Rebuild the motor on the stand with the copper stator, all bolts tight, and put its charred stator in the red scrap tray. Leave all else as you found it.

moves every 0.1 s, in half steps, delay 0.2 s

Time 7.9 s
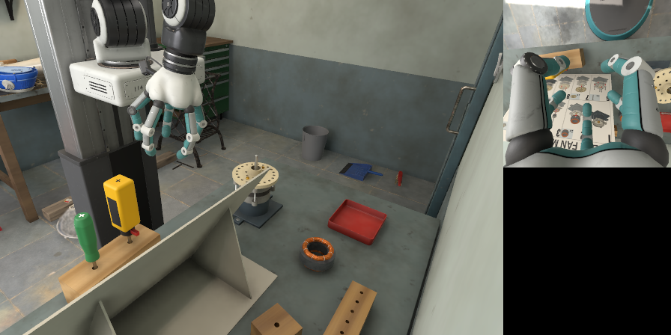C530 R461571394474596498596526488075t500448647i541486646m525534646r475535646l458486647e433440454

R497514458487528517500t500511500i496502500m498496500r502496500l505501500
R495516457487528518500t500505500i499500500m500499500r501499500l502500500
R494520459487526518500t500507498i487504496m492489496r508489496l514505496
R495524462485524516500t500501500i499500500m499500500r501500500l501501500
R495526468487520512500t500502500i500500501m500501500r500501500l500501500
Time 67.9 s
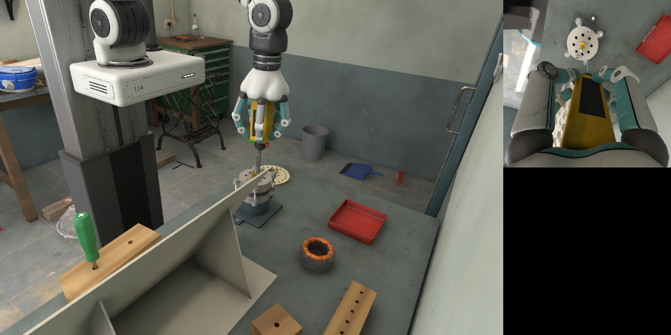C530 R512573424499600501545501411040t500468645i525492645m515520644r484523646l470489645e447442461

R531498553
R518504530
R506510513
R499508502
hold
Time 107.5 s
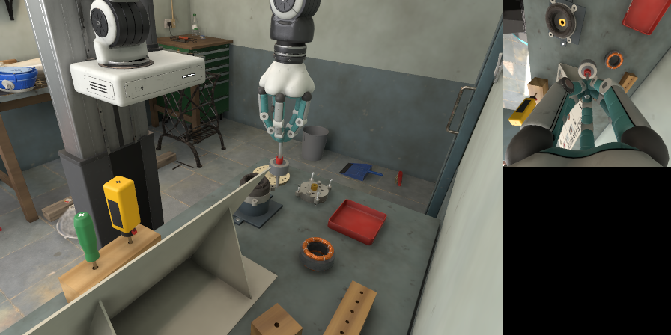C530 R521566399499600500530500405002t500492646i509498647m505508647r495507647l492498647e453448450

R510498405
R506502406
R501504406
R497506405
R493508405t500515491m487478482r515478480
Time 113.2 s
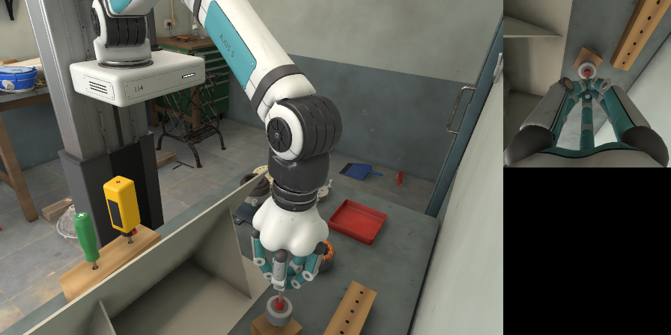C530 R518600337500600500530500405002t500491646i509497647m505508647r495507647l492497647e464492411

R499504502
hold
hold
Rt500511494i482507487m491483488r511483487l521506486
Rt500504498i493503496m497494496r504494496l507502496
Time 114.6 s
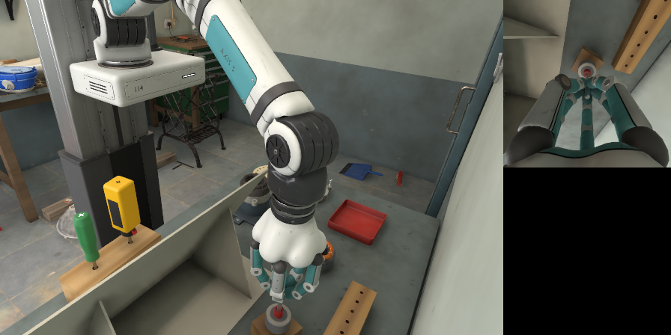C530 R518603337500600500530500405014t500485646i514496646m509512646r491512646l486496647e465493410

hold
hold
R497484501t500496500i504499500m502503500r498503500l496499500
R497470501t500492500i507498500m504506500r496506500l493498500
R499450504t500490500i510497500m506509500r494508500l490497500
R503438508t500489500i511496500m507510500r493510500l489496500
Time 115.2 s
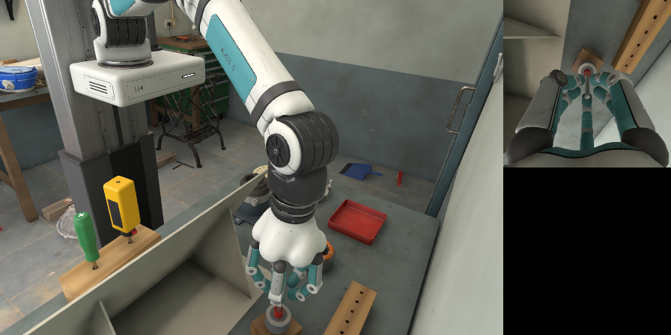C530 R518601337500600500530500405026t500479646i520494646m512517646r488517646l480494646e464492411

R520444520t500489500i511496500m507510500r493510500l488496500
R537458538t500489500i511496500m507510500r493510500l488496500
R556470555t500489500i512496500m507510500r493510500l489496500
R564476569t500489500i512496500m507510500r493510500l489496500
R567482579t500489500i512496500m507509500r493510500l489496500
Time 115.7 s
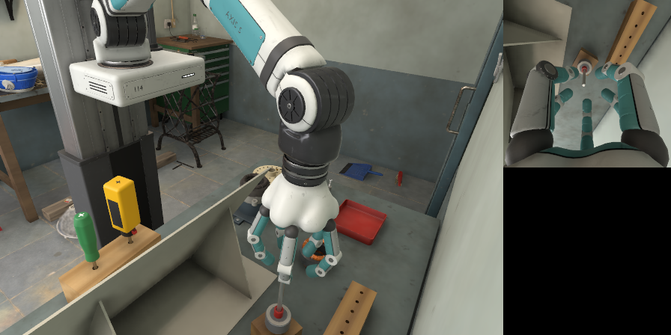C530 R524589342500600499530500405059t500462646i535489646m522530646r478530646l464488646e466484416

R565486582t500489500i511496500m507509500r493510500l489497500
R559490587t500490500i510497500m506509500r494509500l490497500
R552492590r496506500l493498500
R541496597
R531498599r499501500
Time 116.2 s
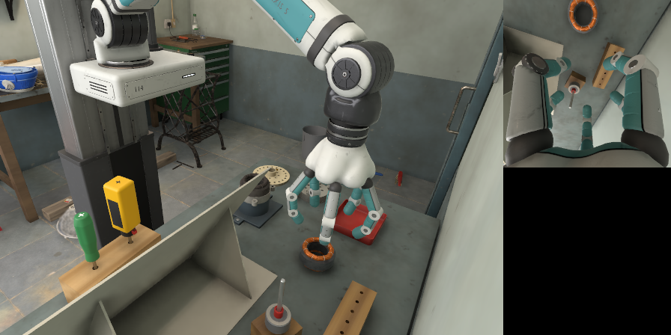C530 R541585364499600499530499405093t500445647i552483646m532544646r468544646l449483647e473479427

R516500600m501500500
R504502598
R490504590
R478506581
R463508582
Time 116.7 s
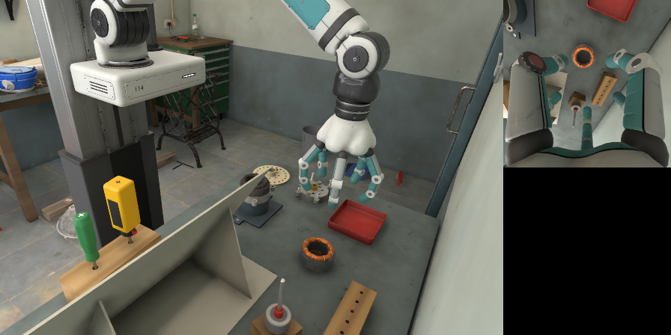C530 R547586390500600499530499405097t500443647i554483646m533546646r467546646l446483646e474469440

R450510586
R437512583
R430514578
R424516572
R420518566
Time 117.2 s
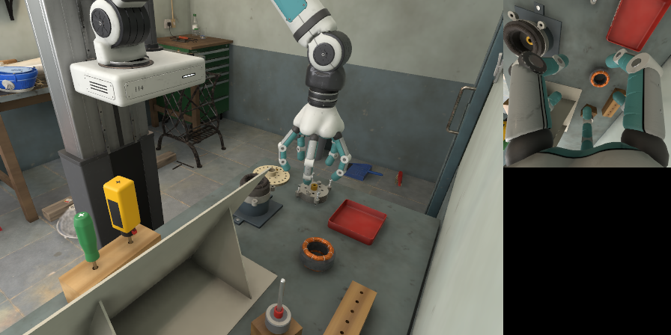C530 R536589413500600499530499405097t500443647i554483646m533546646r467546646l446483646e468457450

R415522560502500501500
R415526556
R425532545
R440536533
R466534517
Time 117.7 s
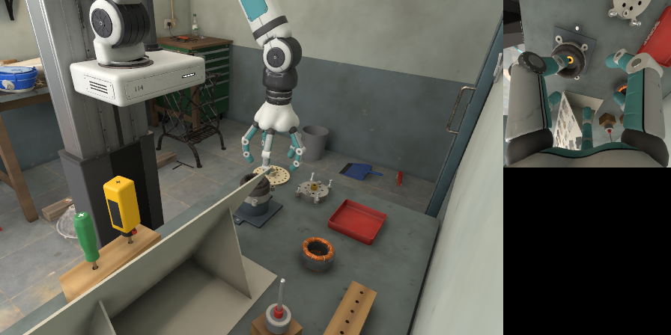C530 R514596430500600499530499405097t500443647i554483646m533546646r467546646l446483646e460450456

R485528507
R496516500
hold
hold
hold
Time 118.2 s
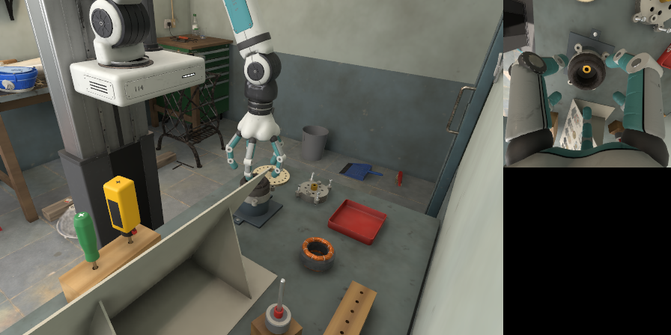C530 R509603433499600500530500405097t500443647i554483646m533546646r467546646l446483646e463452455

hold
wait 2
R496498499
R495500496
hold
hold
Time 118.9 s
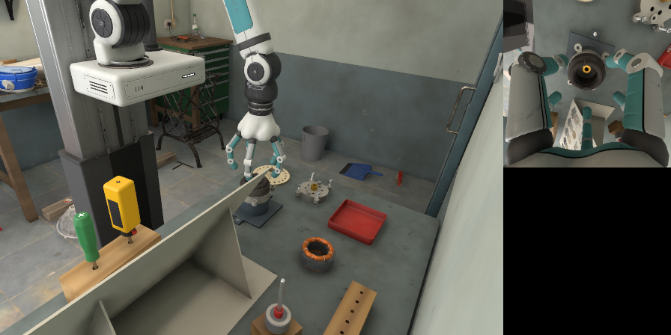C530 R508603433499600500530500405097t500443647i554483646m533546646r467546646l446483646e463452455

hold
R497506501
R496516500501500498500
R496530499
R497542497
R496542499
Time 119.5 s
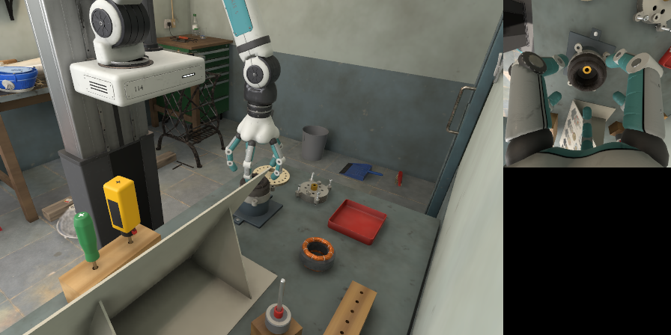C530 R508606433500600500530500405097t500443647i554483646m533546646r467546646l446483646e465454454

R496534500t500502500i498500500m499499500r501499500l501501500
R496524500t500504500i494502500m496495500r504495500l506502500
R498516499t500501500i499500500m499499500r501499500l501500500
R498508499
Rt500499500r499501500
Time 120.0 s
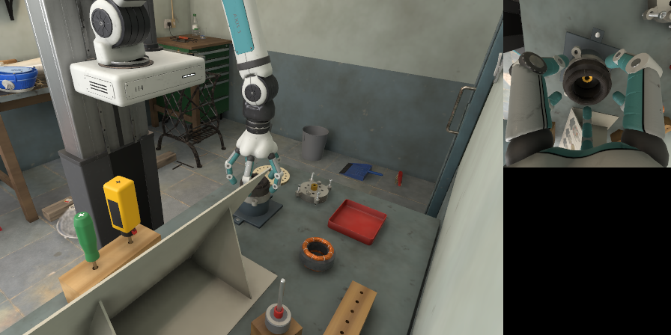C530 R508615433500600500530500405092t500446647i551483646m532543646r469544646l449484646e471460451

Ri501500500l499500500
Rt500502500i498501500m499499500r501498500l502501500
Rt500505500i495502500m497496500r503496500l505502500
Rt500508500i492503500m495493500r505493500l508503500
Rt500505500i495501500m497496500r503496500l505501500
Rt500505500i496501500m497496500r503496500l505501500
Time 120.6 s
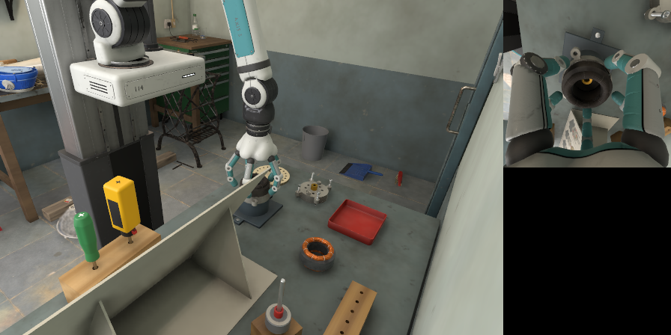C530 R508616433500600500530500405088t500448647i550484646m531542646r470542646l451484646e471460451

Rt500501500i496501500m497496500r502497500l504501500
Rt500507498i491503498m495493498r505492498l509503498
Rt500519495i474508492m485479492r516478492l525508492
Rt500531488i460513481m476467481r524467481l539513481
Rt500532487i458514479m475465479r526465479l542514479
Rt500530488i461513481m477467481r524468481l539513481
Rt500527490i464512484m478469484r522470484l536511484
Rt500525491i465511486m480471486r521471485l534510486
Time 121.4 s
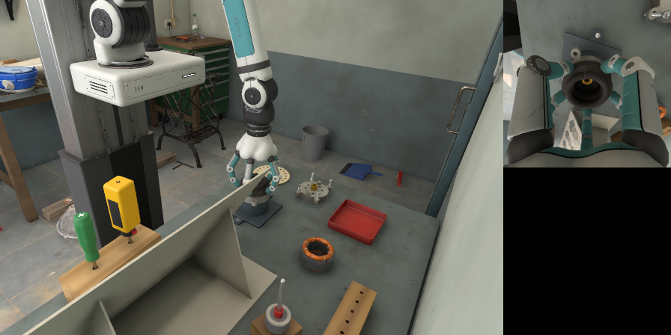C530 R508616433500600500530500405074t500454646i544486646m526537646r474536646l457486646e471460451

Rt500524491i467511486r520472486l532510486
Rt500524492i468511487m481472487r519473487l531510487
Rt500523492
Rr519474487
Rm482473487
R498496499
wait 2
R498482499
R498468499
R503452499
R510438497
R537442493
R566458489
R589476485
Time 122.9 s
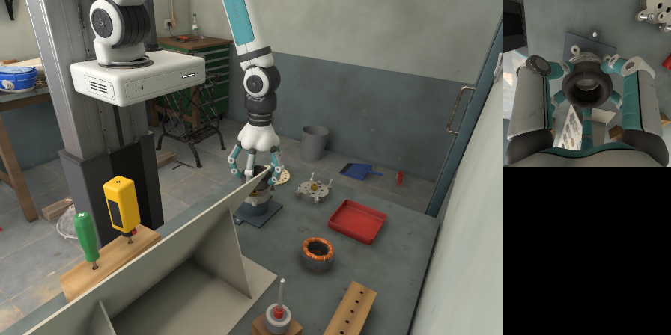C530 R510606432500600500530500405074t500455646i544486646m526537646r474536646l457486646e465454454

R600484484m482473488l531509488
R600492484
R601496482
R601500482
R600504484
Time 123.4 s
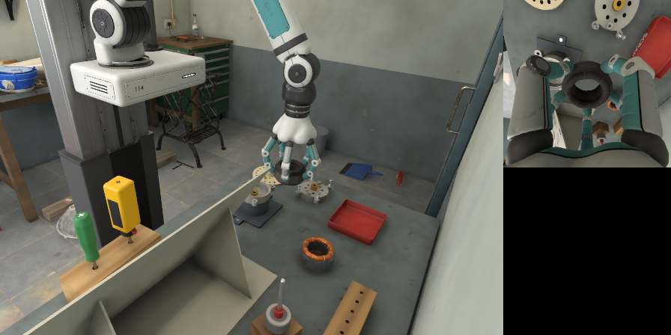C530 R536602428499600500530500405074t500455646i544486646m526537646r474536646l457486646e476463453

R598510484
R598514484
R598520484
R594526484
R578534487
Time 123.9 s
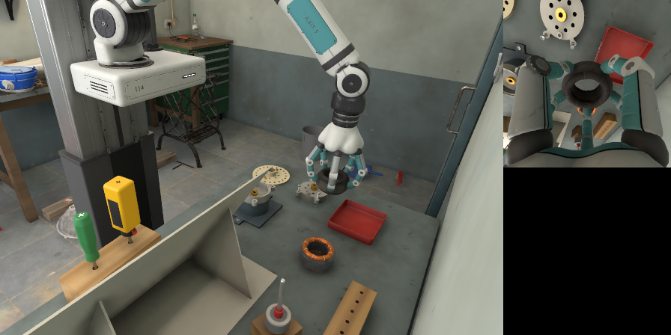C530 R563606424499600500530501405074t500455646i544486646m526537646r474536646l458486646e489482451

R557538490
R530534494
R509524499
R498510499
Ri469511488m483472488l531508488
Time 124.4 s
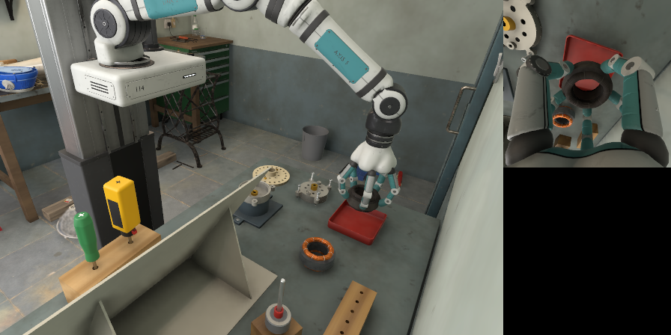C530 R580617421499600500530500405074t500455646i544486646m526537646r474536646l458486646e497501450

hold
hold
hold
R494502498
R491512495
R492524493
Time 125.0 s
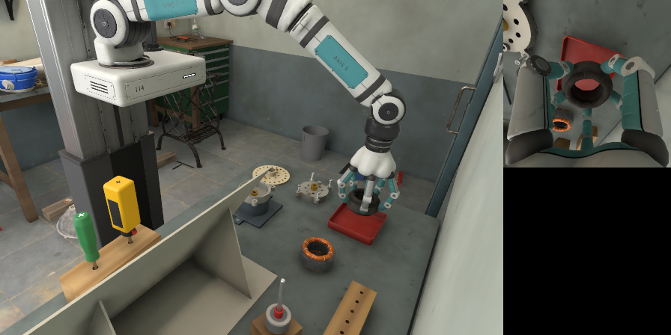C530 R580618421500600500530500405074t500454646i544486646m527537646r474536646l458486646e497502450

R494532493
R495532496
R496526499
R498516499
R496508499
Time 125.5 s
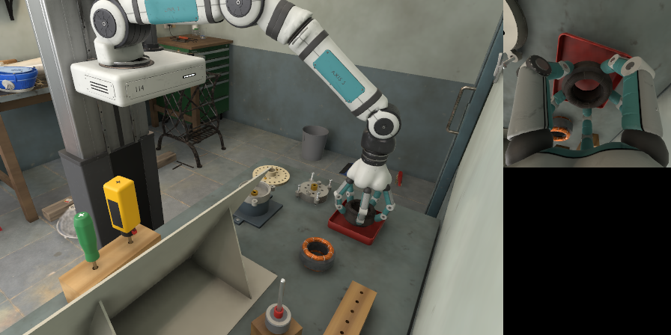C530 R579628420500600500530500405074t500454646i544486646m527537646r474536646l458486646e498508448

R496500499
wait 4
R496496500
hold
hold
R496500500t500512497i483506495m491485495r510486495l516504495
R496498500t500501500i499500500m500499500r500499500l501500500
Rt500499500i501500500m500501500r500501500l499500500
hold
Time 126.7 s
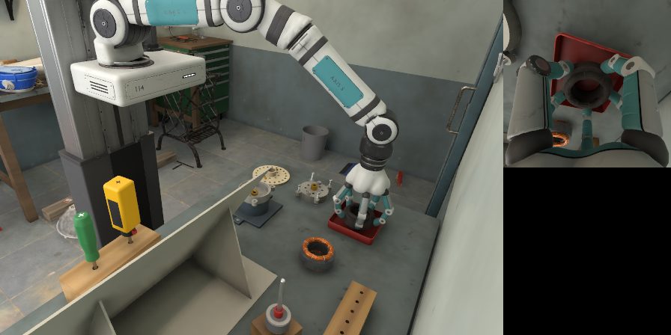C530 R578629420500600500530500405078t500453646i546485646m528538646r473538646l456486646e498510448

Rt500499500m500499500r500500499
Ri500499500m501500500r499500500l500499500
Rt500495500i504498500m503503500r497503500l495498500
Rt500492500i508497500m505507500r494508500l490497500
R497498501t500494500r495507500l492497500
Ri503499500m502504500r497504500l495499500
Rl499500500
hold
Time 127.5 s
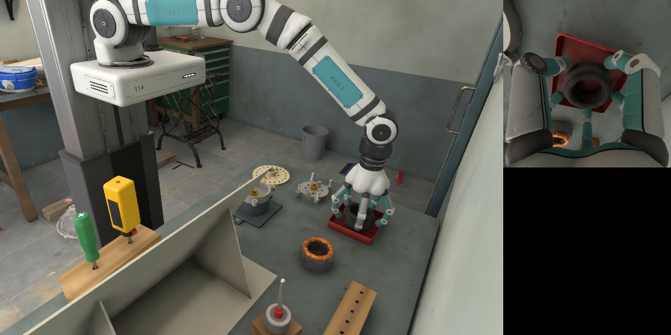C530 R578630420500600500530500405094t500445646i553482646m532545646r468545646l448483646e498510448

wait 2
R496484499
R496470499t500498500i501500500m502501500r499501500l499499500
R496450499
R491436495m501501500
R475436476
R454448457
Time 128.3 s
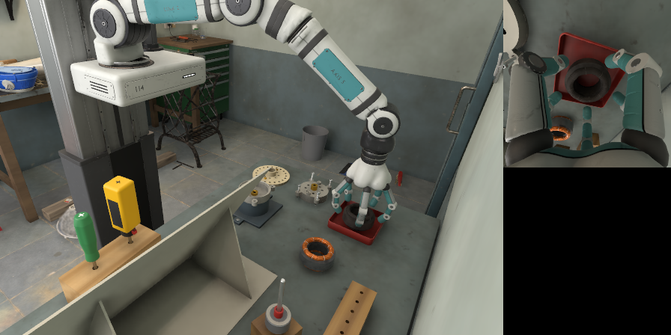C530 R578622420500600500530500405097t500444646i553483646m534545646r467545646l447482646e497502449

R439458441
R432466432
R425476427
R423486426
R423494426
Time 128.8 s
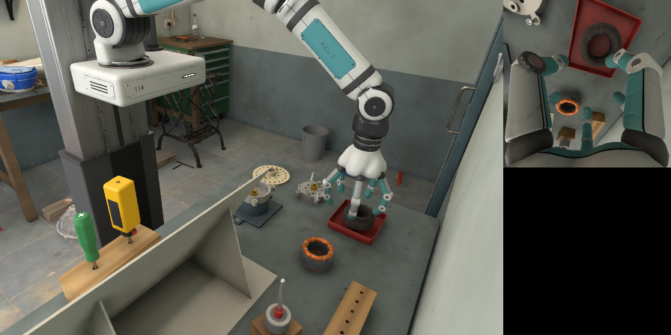C530 R564611406501600500530500405097t500443646i553483646m533546646r467546646l447482646e488487441

R428504430
R438516443
R454528457
R474532477
R490528492
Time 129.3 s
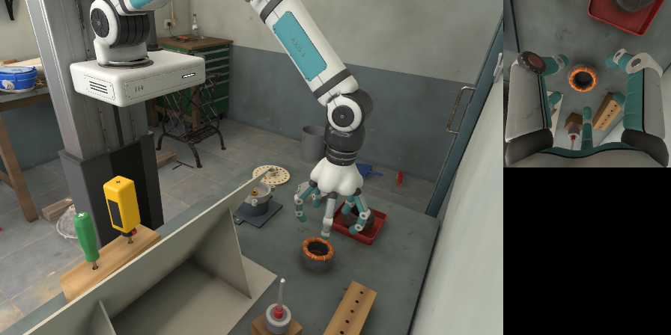C530 R546612388501600500530500405097t500443646i553483646m533546646r467546646l447482646e481485432

R498514499
hold
hold
R497498501
hold
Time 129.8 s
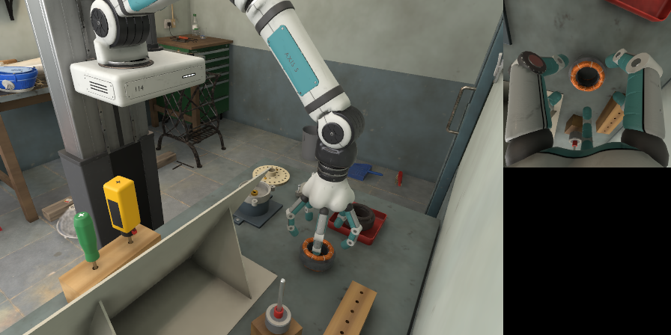C530 R545617386500600500530500405097t500443646i553483646m533546646r467546646l447482646e481487431

hold
R498506499
R499518497
R498532495
R498542495
R497542497
R496534499t500502500i499500500m499499500r501499500l501501500
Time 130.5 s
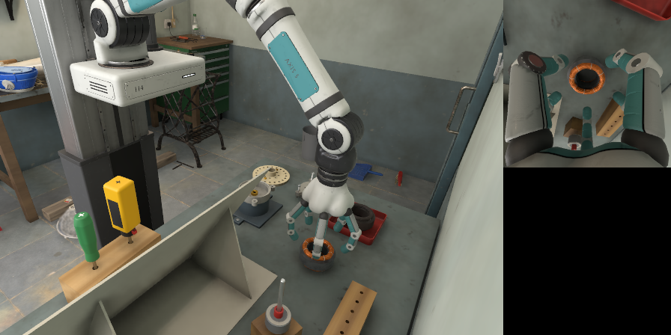C530 R545622386500600500530500405097t500443646i553483646m533546646r467546646l447482646e483492429

R496524499t500504500i495502500m497496500r503495500l505502500
R498516499t500501500i499500500m499499500r501499500l501501500
R497508501
hold
hold
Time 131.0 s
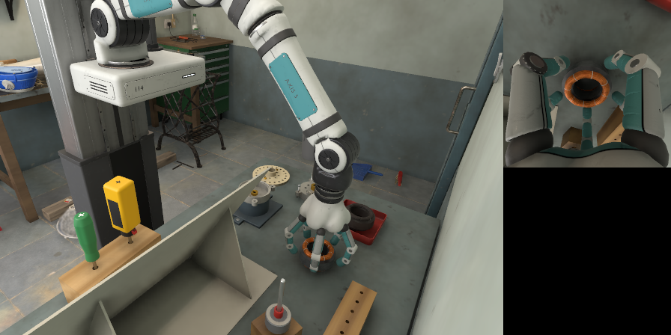C530 R545630385500600500530500405092t500446646i551483646m532544646r469543646l449483646e484497428

R498498499t500502500i498501500m499499500r501498500l502500500
Rt500505500i495502500m497496500r503496500l505501500
Rt500508500i492503500m495493500r505493500l508503500
Rt500505500i496502500m497495500r503496500l504502500
Rt500504500i496501500m497496500r503496500l504502500
Rt500504500i496501500m497496500r502497500l504501500
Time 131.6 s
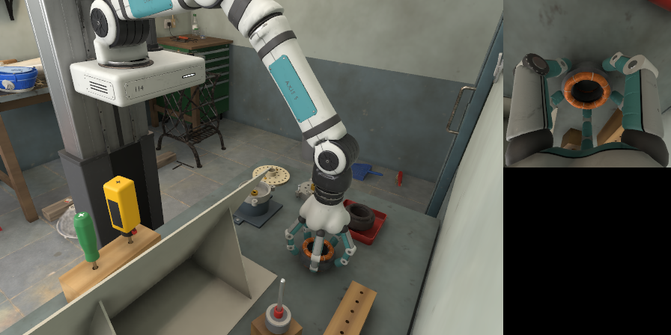C530 R545631385500600500530500405081t500452646i546485646m529539646r472539646l454485646e484497428

Rt500511497i484505496m490487496r509487496l516505496
Rt500523492i469510488m481474488r519473488l531510488
Rt500532486i457514478m474464478r526464478l543514478
Rt500530488i459513480m475465480r525465480l541513480
Rt500529489i460513481m476466481r524467481l539512481
Rt500528490i462512483m477468483r523468483l538512483
Rt500527490i463511483m478469483r523469483l536511483
Rt500526490i464511484m478469484r522469484l536511484
Rt500525491i464511485m479470485r522470485l535511485
R500494500
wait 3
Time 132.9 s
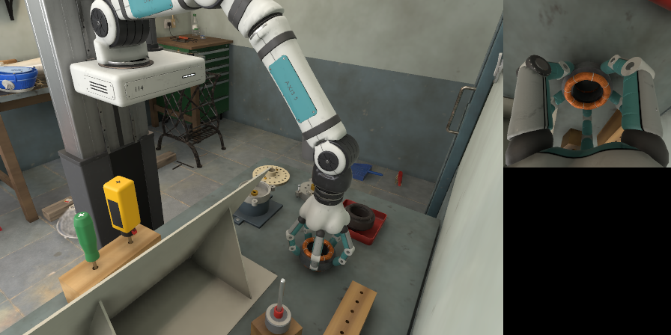C530 R545631385500600500530500405074t500455646i543486646m526537646r474537646l457486646e484497428

R497484503
R492470510
R481454523
R466442539
R456438554
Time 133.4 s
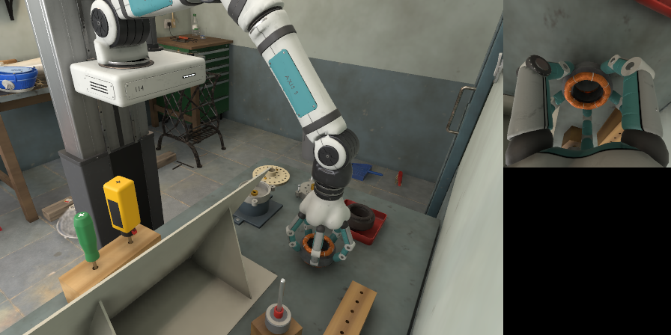C530 R543626388500600500530500405074t500455646i544486646m527537646r474537646l457487646e483492430

R448442564
R445448567
R444452569
R443456571
R441460572i465510485r521471485l534511485
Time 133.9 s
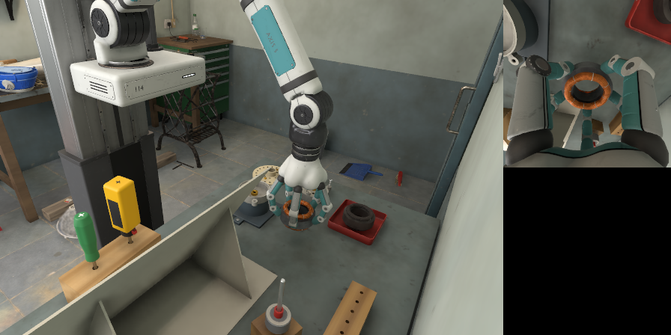C530 R530612405501600500530499405074t500455646i544486646m527537646r474537646l457487646e475470440

R440464574501500503500
R440470574
R441478572
R442486568
R456502554
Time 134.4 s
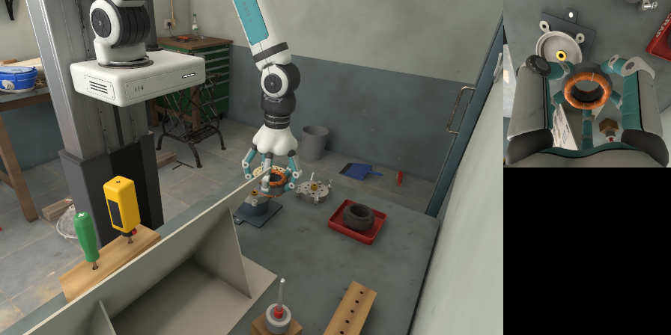C530 R515605424500600500530500405074t500455646i543486646m527537646r474537646l457487646e466456451

R470514534
R485522516
R492520505
R496510500
hold
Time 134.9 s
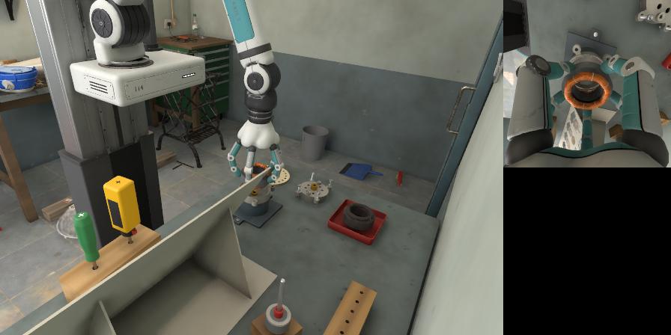C530 R509609433499600500530500405074t500455646i543486646m527537646r474537646l457487646e467456453

R498494499
hold
hold
hold
hold
hold
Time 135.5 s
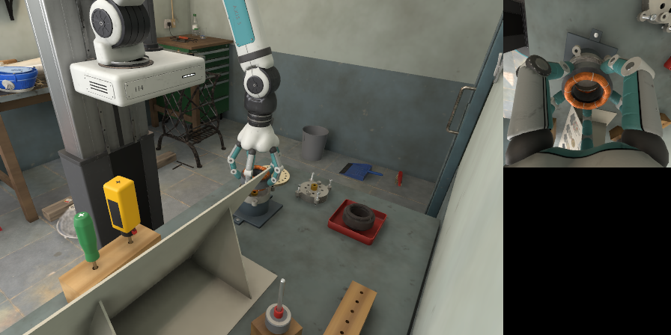C530 R509610433499600500530500405074t500455646i543486646m527537646r474537646l457487646e467456453

R496496499
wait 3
R496504500
R494512500
R494514498
R496510499
R498508499
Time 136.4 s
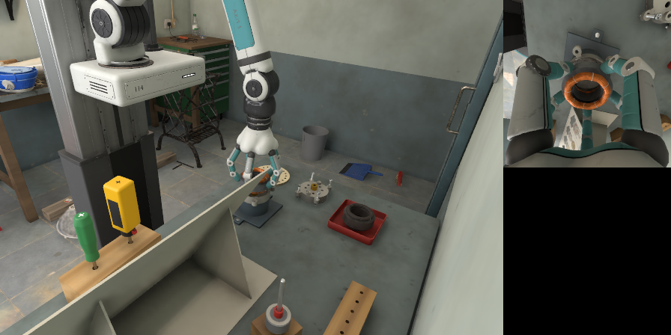C530 R508613433499600500530500405074t500455646i543486646m527537646r474537646l457487646e469458452

R497508501
R497510501
R498508499
hold
R496498499
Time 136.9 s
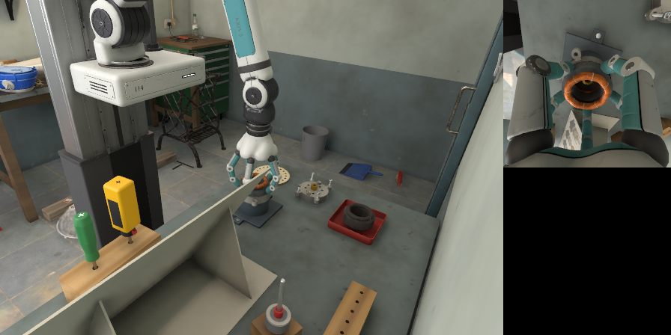C530 R508616433499600500530500405074t500455646i543486646m527537646r474537646l457487646e472460451

hold
R496498499500500500500
hold
R496502499t500519494i472509490m484476490r517477490l527508490
R496500499t500507499i490503498m494492498r506492498l510503498
R498498499t500499500i500500501m500500501r500500501l500500501
Ri501500500m500501500r500501500l499500500
Rr500501500
Rt500500499m500500499r500500499l500500499
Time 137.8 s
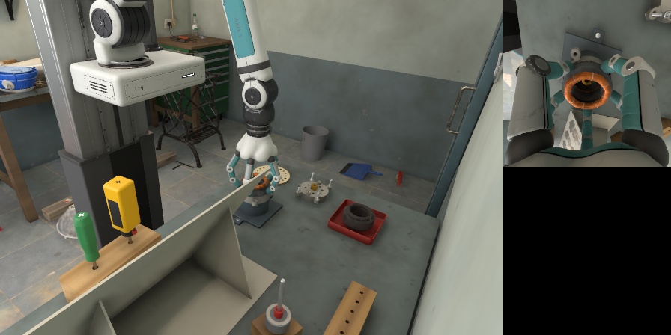C530 R508616433500600500530500405078t500452646i546485646m528538646r473538646l455486647e471460451

Rt500498500i502499500m501502500r498502500l498500500
Rt500493500i506498500m504506500r495506500l493498500
Rt500491500i508497500m505507500r495507500l491497500
R496498500t500495500i505498500m504505500r496505500l494498500
Rt500498501
hold
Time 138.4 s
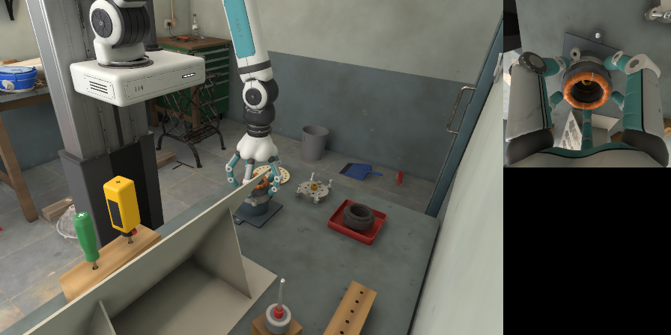C530 R508617433500600500530500405094t500444646i552483646m532544646r468545646l447484646e472460451

Rm500500501
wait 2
R498486499r500500501
R498470499t500502500i498501501m499499500r501499501l502500501
R499452497t500505500i495502501m497496500r503496501l505501501
R504440495t500508500i492503500m495493500r505493500l508502500
R525442484t500510500i490503500m494491500r506491500l510503500
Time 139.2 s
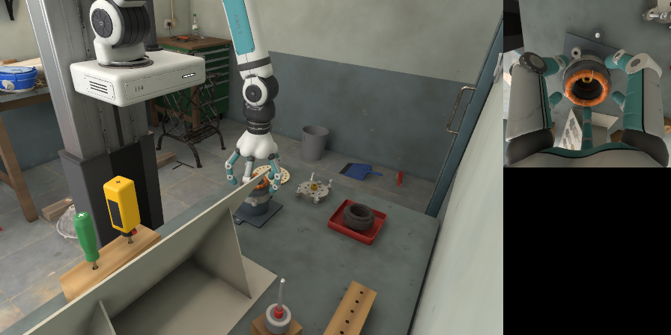C530 R508612433500600500530500405094t500445647i552483647m532545647r468545647l448483646e468457452

R545452470t500511500i489503500m493491500r507490500l511503500
R563462458t500512500i489503500m493490500r507490500l511504500
R575466449t500511500i489504500m493490500r507490500l511504500
R578468442t500511500i489504500m493490500r507491500l511504500
R575468438t500511500i489504500m493491500r507491500l512504500
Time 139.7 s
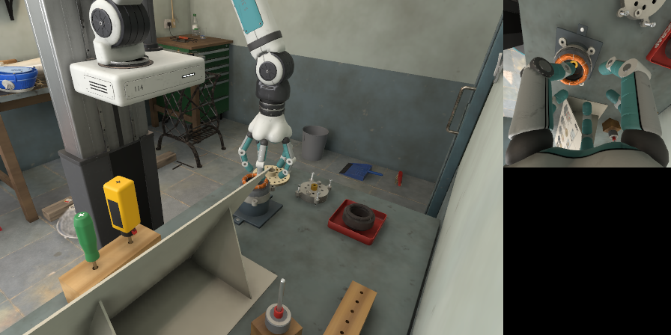C530 R520599426500600500530500405063t500461647i537488647m523532647r477532647l462488647e466455452

R570470433t500511500i488504500m493491500r507490500l512504500
R566474427t500511500i489504500m493490500r507490500l512504500
R558476421t500508497i489504495m493490495r507490495l511503495
R549476416t500501499i498500499m499498499r501498499l502500499
R538476410t500501500i499500500m499499500r501499500l501500500
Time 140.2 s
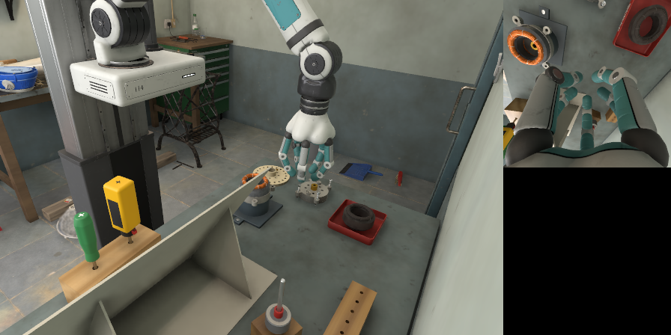C530 R539592408499600500530501405029t500478647i521493647m513518647r487518647l479493647e473464445

R526478403t500508497i489503495m493491495r507491495l511504495
R510480401t500499501i501500501m500501501r500501501l499500501
R495482400t500499501i501500501m501501501r499501501l498500501
R480484400t500507497i491503495m494492495r506491495l509503495
R468488403t500500501i502499502m501501502r499501502l498499502
